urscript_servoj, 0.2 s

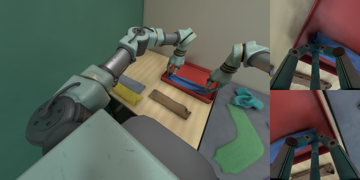R joints 100 3 -117 44 -93 96 -23, 647 -69 51, 0 -1 -100, -86 -51 1, 2, tips 0 -11 147, 4 3 148, -9 5 147. L joints 98 18 -106 54 -108 100 -25, 647 172 51, 0 1 -100, 88 -48 0, 2, tips 0 10 147, 6 -4 147, -9 -3 147. Torso joints 251. Base. Camera 87 50 481, 49 41 -77, 64 -77 0
servoj([1.7500, 0.0486, -2.0484, 0.7637, -1.6175, 1.6692, -0.4051]) # right
rq_move(252) # right
set_thumb([0.000, -0.011, 0.147]) # right
set_index([0.004, 0.003, 0.148]) # right
set_middle([-0.009, 0.005, 0.147]) # right
servoj([1.7058, 0.3106, -1.8492, 0.9430, -1.8844, 1.7539, -0.4428]) # left
rq_move(251) # left
set_thumb([0.000, 0.010, 0.147]) # left
set_index([0.006, -0.004, 0.147]) # left
set_middle([-0.009, -0.003, 0.147]) # left
set_torso([0.251])
set_base([0.000, 0.000, 0.0000])

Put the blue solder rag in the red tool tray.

servoj([1.7472, 0.0303, -2.0704, 0.7693, -1.6401, 1.6654, -0.3798]) # right
rq_move(243) # right
set_thumb([0.000, 0.005, 0.139]) # right
set_index([-0.016, -0.009, 0.134]) # right
set_middle([0.010, -0.006, 0.135]) # right
servoj([1.7058, 0.2929, -1.8730, 0.9535, -1.9092, 1.7528, -0.4189]) # left
rq_move(252) # left
set_thumb([0.000, -0.003, 0.139]) # left
set_index([-0.011, 0.006, 0.135]) # left
set_middle([0.010, 0.006, 0.136]) # left
set_base([0.000, 0.000, -0.0005])
